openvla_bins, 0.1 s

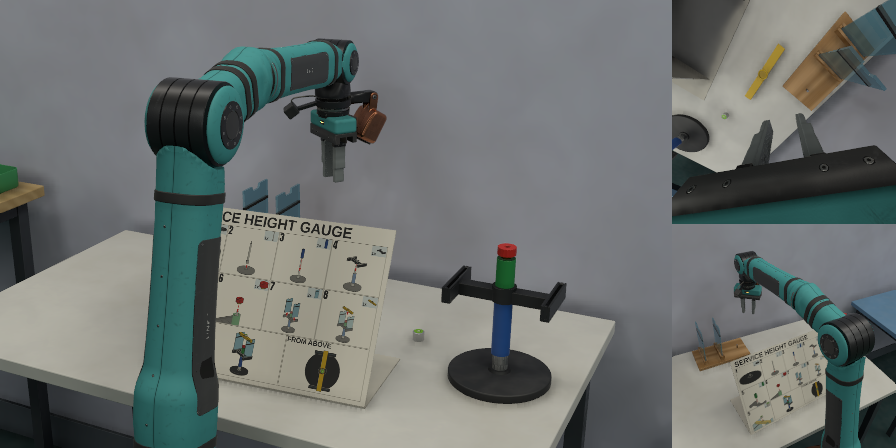R -5 -101 1977, 0 94 33, -46 -29 84, 33. Camera 840, 0 -94 -34

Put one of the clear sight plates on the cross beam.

116 126 143 130 106 120 77
